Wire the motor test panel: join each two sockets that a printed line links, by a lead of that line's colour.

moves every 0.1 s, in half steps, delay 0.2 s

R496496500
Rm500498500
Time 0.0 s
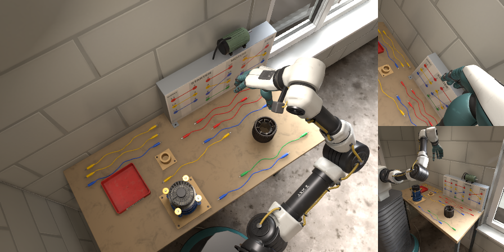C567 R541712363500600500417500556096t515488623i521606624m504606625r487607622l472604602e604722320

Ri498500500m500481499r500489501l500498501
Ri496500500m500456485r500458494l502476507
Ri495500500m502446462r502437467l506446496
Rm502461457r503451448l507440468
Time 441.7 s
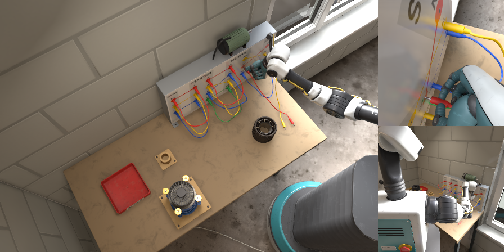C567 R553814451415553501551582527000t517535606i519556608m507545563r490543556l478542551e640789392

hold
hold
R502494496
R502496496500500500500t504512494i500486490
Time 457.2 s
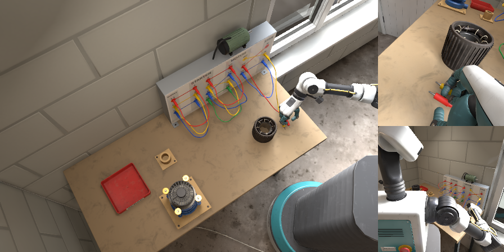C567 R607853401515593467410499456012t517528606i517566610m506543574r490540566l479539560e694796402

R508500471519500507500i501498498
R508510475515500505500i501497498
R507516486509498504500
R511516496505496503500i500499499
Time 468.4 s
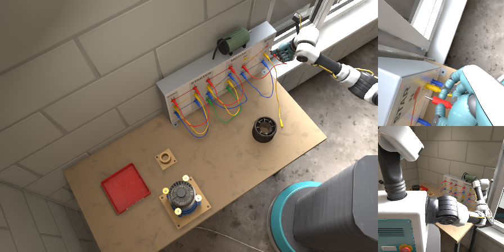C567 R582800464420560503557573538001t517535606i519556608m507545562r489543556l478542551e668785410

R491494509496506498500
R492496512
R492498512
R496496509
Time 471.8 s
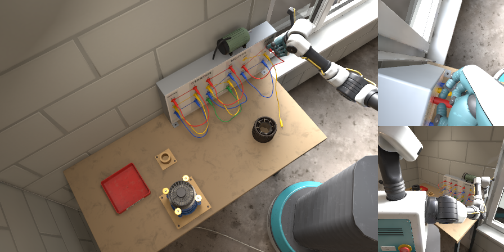C567 R578799471422562506560573532000t516536606i519558607m507543569r490540561l478541554e654781407

Rt500497500i499502500m500500504r500500502l500499504
Rt500501499r500500502l501500504
Rt499502499i500499500r500500502l501500504
Rr500500502l501500503
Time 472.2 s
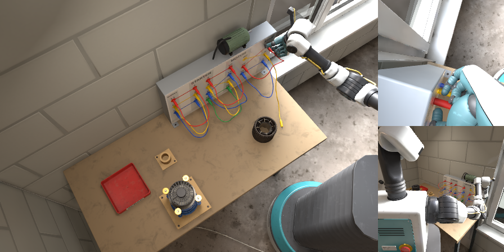C567 R578800471422562506560573532013t518527607i517566608m507543573r490540564l478539559e655782407

hold
R502496496
R508492493
R514490489l500500499
R528482485l500500498
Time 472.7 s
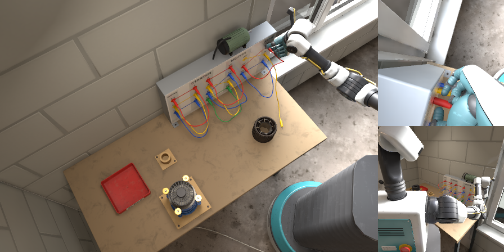C567 R578800471422562505560573532012t517528606i517566608m507544574r490540566l479539562e655782407

R538474479500498500500
R543468468501494498500
R539462457501490498500
R529458443503478495500
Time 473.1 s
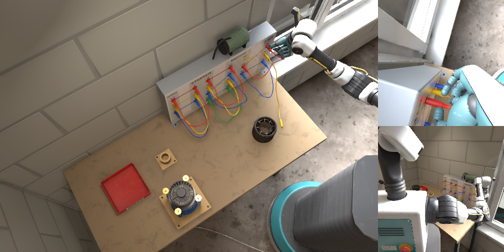C567 R583797469422562505560573532011t517528606i517566608m507544574r490540566l479539560e662782410

R514458431504466493500
R496460424504456497500
R481466426504448502500
R471474429505442507500
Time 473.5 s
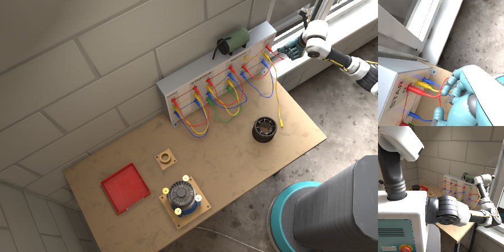C567 R589790458424564496557571542011t517528606i517566608m507544574r490540566l479539560e675778415

R464480433504442511500
R462482434503444513500
R462482434503442513500
R469494433507442513500
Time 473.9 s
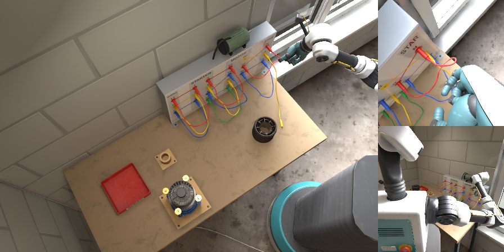C567 R584785443428562470535571562011t517528606i517566608m507544574r490540566l479539560e678775417

R478508433510444512500
R492528431517448511500
R504544430524450510500
R514558428529450510500
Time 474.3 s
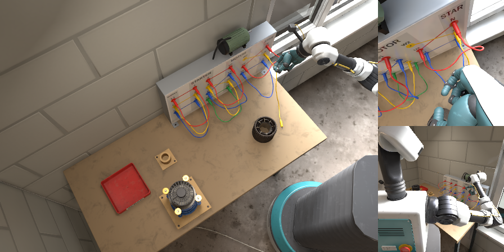C567 R578784429440558445501569572011t517528606i517566608m507544574r490540566l479539560e676778415

R518564428529450508500
R519566431529452508500
R519568436529452510500
R519568449527450513500
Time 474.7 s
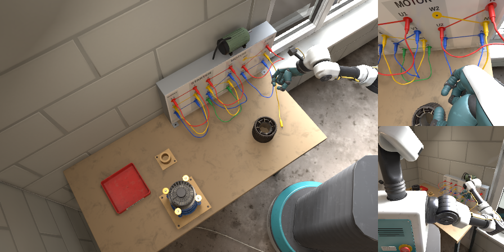C567 R581796414457566438470554579011t517528606i517566608m507544574r490540566l479539560e685781414

R521566468526450515500
R522566487523450516500
R525566499520450519500
R526566506519448521500
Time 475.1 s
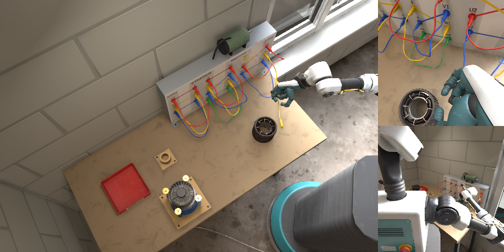C567 R586810404473575440439535571011t517528606i517566608m507544574r490540566l479539560e694785411

R525566508519448521500
R525566508520450519500
R524566505520452519500
R521566502516458517500
